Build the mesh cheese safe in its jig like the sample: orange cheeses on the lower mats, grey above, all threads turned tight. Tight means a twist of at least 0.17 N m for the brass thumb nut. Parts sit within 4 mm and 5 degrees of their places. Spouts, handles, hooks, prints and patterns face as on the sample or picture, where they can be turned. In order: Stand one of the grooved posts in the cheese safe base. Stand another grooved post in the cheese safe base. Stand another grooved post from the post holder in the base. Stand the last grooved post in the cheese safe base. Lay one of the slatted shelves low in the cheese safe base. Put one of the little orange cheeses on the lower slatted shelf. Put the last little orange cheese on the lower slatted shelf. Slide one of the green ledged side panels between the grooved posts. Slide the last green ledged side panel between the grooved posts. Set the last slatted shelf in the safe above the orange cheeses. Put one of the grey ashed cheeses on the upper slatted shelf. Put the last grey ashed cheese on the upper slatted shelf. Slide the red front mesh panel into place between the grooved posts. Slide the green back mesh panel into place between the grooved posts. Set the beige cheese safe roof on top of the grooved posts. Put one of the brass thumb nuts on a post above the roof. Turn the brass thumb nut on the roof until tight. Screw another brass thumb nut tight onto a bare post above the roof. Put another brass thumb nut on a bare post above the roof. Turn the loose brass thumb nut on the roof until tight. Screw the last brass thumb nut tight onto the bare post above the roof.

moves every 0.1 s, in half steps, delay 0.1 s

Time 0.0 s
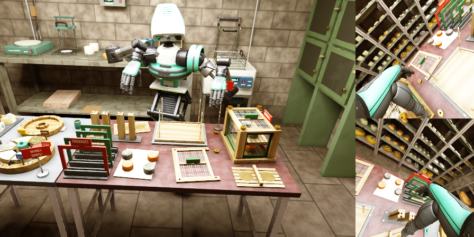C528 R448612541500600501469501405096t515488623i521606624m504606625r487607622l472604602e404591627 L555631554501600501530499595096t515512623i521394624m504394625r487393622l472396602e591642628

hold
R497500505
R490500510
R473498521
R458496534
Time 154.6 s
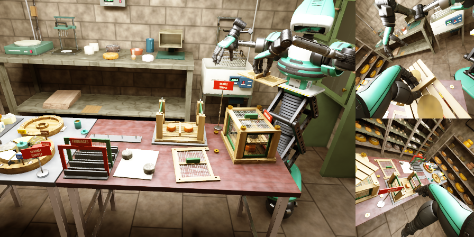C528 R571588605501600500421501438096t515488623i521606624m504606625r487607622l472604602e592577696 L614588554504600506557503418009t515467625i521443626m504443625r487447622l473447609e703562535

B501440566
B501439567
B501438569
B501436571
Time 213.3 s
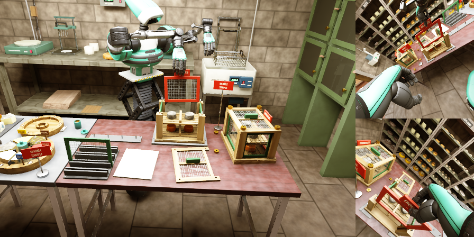C528 R509602583501600496514496401003t515535624i521554626m504553625r488550622l473550609e426554576 L552594680500600501488499599031t515476624i521430625m504430625r487429622l472427609e530582776

R500476500
R500478500
hold
hold
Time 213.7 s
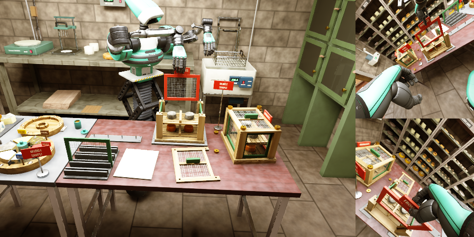C528 R509598583501600496514496401003t515535624i521554626m504553625r488550622l473550609e426553576 L552594680500600501488499599031t515476624i521430625m504430625r487429622l472427609e530582776

hold
R500504500
R498508500
R498514500
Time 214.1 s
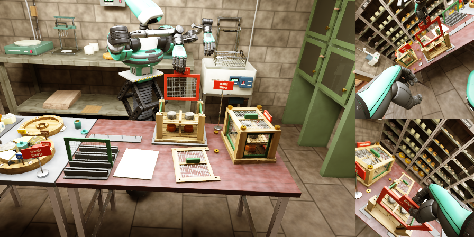C528 R509599583501600496514496401003t515535624i521554626m504553625r488550622l473550609e426554576 L552594680500600501488499599031t515476624i521430625m504430625r487429622l472427609e530582776

R500518500
hold
hold
hold
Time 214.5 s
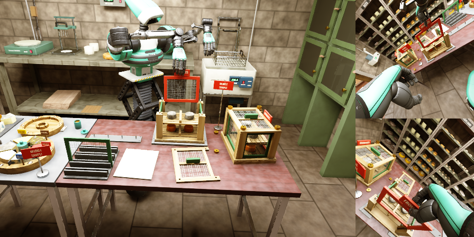C528 R509602583501600496514496401003t515535624i521554626m504553625r488550622l473550609e427555576 L552594680500600501488499599031t515476624i521430625m504430625r487429622l472427609e530582776

R500518498502502500500e498502498
R501540494504502499500e499510496
R502558491504500501500
R502564491504500501500
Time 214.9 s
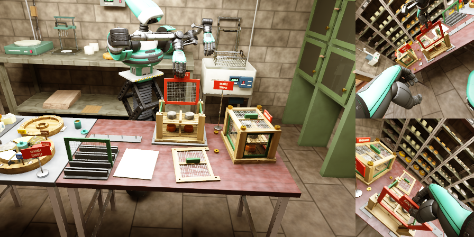C528 R510608582501600498514498401003t515535624i521554626m504553625r488550622l473550609e427557575 L552594680500600500488500599031t515476624i521430625m504430625r487429622l472427609e530582776

R501574494
R500578498
R500580500t499514495m501498499r500497498e507530495
R500580502e509528496
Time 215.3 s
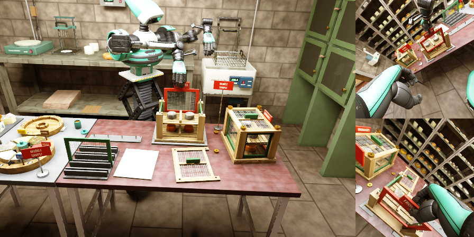C528 R510624581500600499513499401003t515535624i521554626m504553625r488550622l473550609e428564573 L552594680500600501488499599031t515476624i521430625m504430625r487429622l472427609e530582776

R500578500e507530497
R500572500e507532497
R500552500e504522497
R500532500
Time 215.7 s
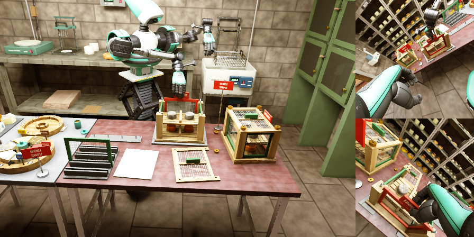C528 R510638581500600499514499401003t515535624i521554626m505553625r488550621l473550609e430569573 L552594680500600501488499599031t515476624i521430625m504430625r487429622l472427609e530582776

R500512500
hold
hold
hold
Rt500510497i499493498m500499500r500498499
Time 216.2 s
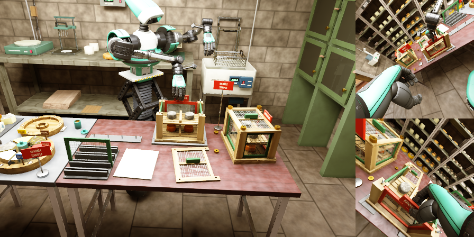C528 R510640581501600499513499401003t515535624i521554626m505553625r488550621l473550609e430570573 L552594680500600501488499599031t515476624i521430625m504430625r487429622l472427609e530582776

Rt500503499i500498499r500499500
Rt500499500i500501500m500501500r500501500
Rt500499500r500501500l500502500
Rt500499500i500502500m500502500r500502500l500503500
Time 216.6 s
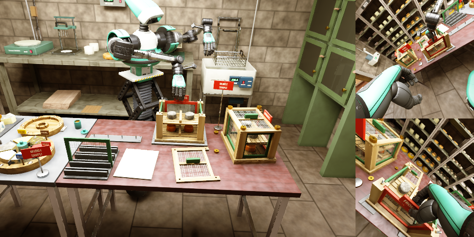C528 R510640581501600499513499401007t515533625i521556626m505554625r487551622l473551609e430570573 L552594680500600501488499599031t515476624i521430625m504430625r487429622l472427609e530582776

Rt500498500i500502500m500503500r500503500l500504500
Rt500495500i500507500m500508500r500507500l499507500
Rt500490500i500512500m500513500r500514500l500513500
Rt500493499r501511500l500515500
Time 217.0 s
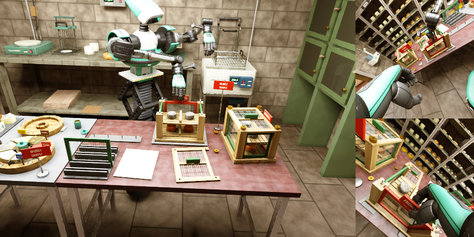C528 R510640581501600499513499401024t515526625i521565626m505564625r487561622l472562609e430570573 L552594680500600501488499599031t515476624i521430625m504430625r487429622l472427609e530582776

Rt500497500r500510500
Ri500501499l500506500
hold
hold
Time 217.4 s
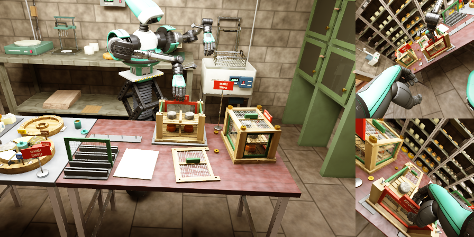C528 R510640581501600499513499401028t515525625i521568625m505568625r487568622l472571610e430570573 L552594680500600501488499599031t515476624i521430625m504430625r487429622l472427609e530582776

R500498500m499500500
R500496500
R500488500
R498478498
R493456495
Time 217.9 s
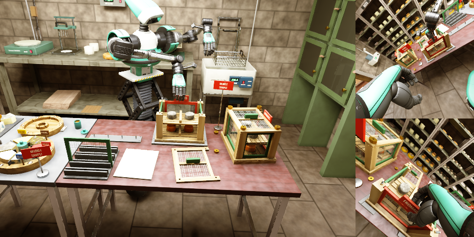C528 R510638581501600499513499401028t515525625i521568625m504568625r487568622l472571610e430569573 L552594680500600501488499599031t515476624i521430625m504430625r487429622l472427609e530582776

R488436490
R478424480
R465426468e450468493
R448444451e431474491
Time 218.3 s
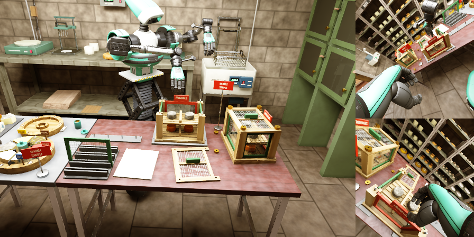C528 R505622576501600499514499401028t515525625i521568625m504568625r487568622l472571610e423564572 L552594680500600501488499599031t515476624i521430625m504430625r487429622l472427609e530582776

R433464435e412490488
R421488425e400508488
R415504418e395518493
R413516417e396518501
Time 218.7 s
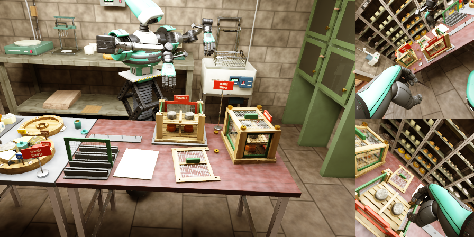C528 R491620563501600499514499401028t515525625i521568625m504568625r487568622l472571610e403564570 L552594680500600500488500599031t515476624i521430625m504430625r487429622l472427609e530582776

R411520417500502502500
R413518419
R413518419
R413520417
